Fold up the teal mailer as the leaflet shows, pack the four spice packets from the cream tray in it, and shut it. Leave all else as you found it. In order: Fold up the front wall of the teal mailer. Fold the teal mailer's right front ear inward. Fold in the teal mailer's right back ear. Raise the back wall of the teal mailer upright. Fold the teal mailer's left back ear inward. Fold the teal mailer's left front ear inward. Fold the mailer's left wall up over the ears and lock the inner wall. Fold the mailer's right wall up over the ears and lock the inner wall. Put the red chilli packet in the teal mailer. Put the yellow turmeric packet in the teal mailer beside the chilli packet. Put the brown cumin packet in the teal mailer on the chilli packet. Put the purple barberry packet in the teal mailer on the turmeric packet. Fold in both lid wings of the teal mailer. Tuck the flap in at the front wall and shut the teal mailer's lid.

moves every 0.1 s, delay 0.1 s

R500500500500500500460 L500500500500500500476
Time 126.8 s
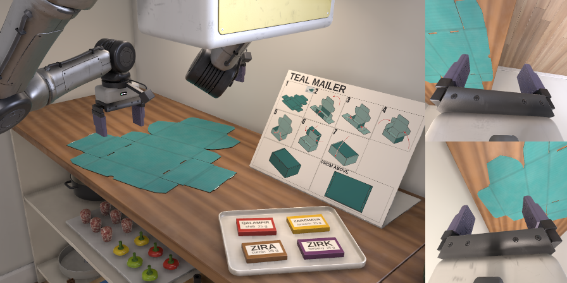C523 R513602601500600500426500433094e502571522 L446606516500600500426500433094e406564444

R500500500500500500460 L494502501500510500500
R500500500500500500460 L484506503500526500500
L475509504501536500500
L472510505501539500500
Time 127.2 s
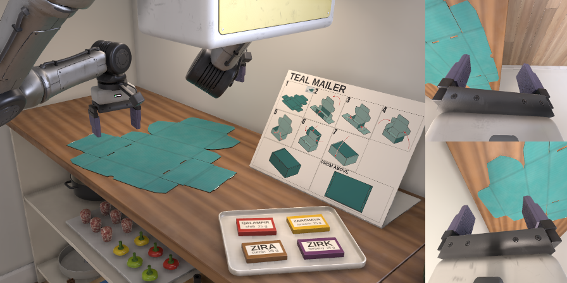C523 R513602601500600500426500433084e502571522 L440609517500600500409500458082e401560444

R500500500500500500460 L474509504500540500500
R501500500500500500460 L474509504500541500500
R500500500500500500460 L474509505501541500500
R500500500500500500460 L473510505501540500500
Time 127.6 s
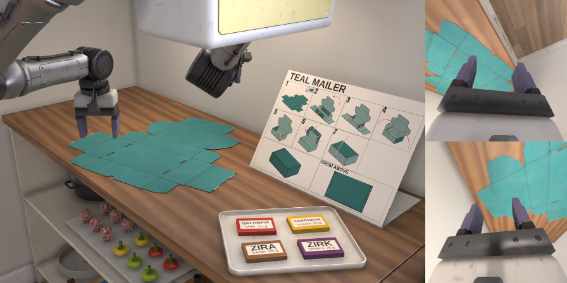C523 R513602601500600500426500433048e502571522 L429613518500600501401500515070e395553445

R500500500500500500460 L473510505501540500500e488483503
R500500500500500500461 L473510505501540501500e489483504
R500500500 L472509505501540501500
L473510504501540501500
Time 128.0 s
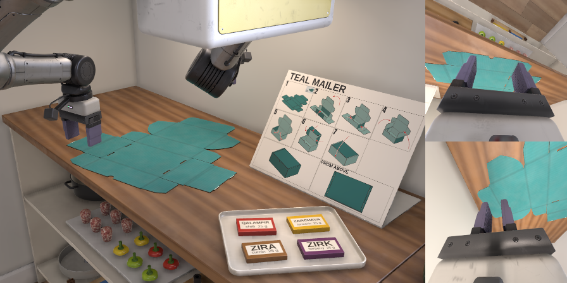C523 R513602601500600500426500433012e502571522 L418617520500600502425499566070e391547446

L473510504501541501500
L473510505501541501500
L473510505501540501500
L473510505501540501500
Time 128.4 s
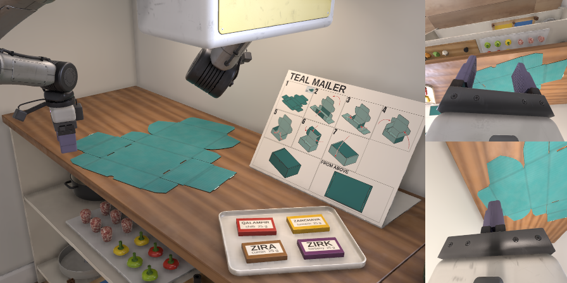C523 R513602601500600500426500433000e502571522 L406621522501600503474498596070e389543447

L473510505501540501500
L472510505501540501500
L479507503501530501500
L489503501500515501500
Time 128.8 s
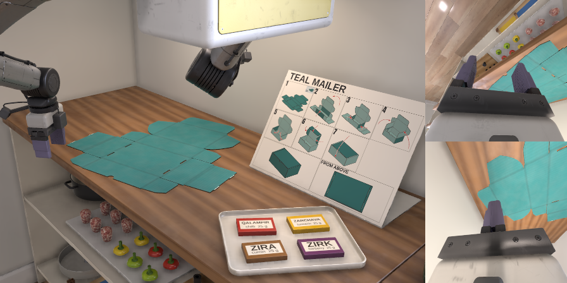C523 R513602601500600500426500433000e502571522 L396625524501600503526496597070e389541450

hold
L501500500500501500500
hold
L500500500
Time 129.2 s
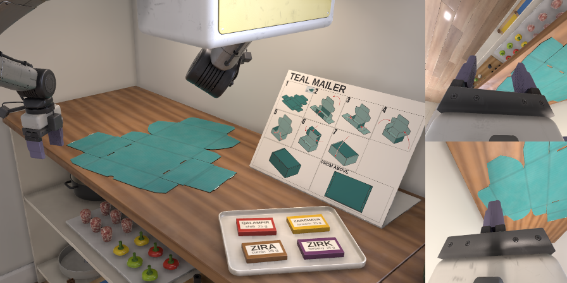C523 R513602601500600500426500433000e502571522 L395625524501600503530496595070e389541450

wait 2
R499500501500501500500
R497501502501502501500
R494501504502504501500e501501500
R491502505502505501500e503503500
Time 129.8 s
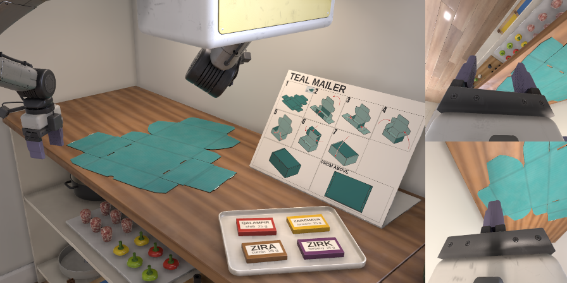C523 R513602602499600501425500434000e502571522 L395625524501600503530496595070e389541450

R490502507503507502500e504503501
R488503508503509503500e503502500
R485503508504510503500e503501500
R482504509504511504500e504502500
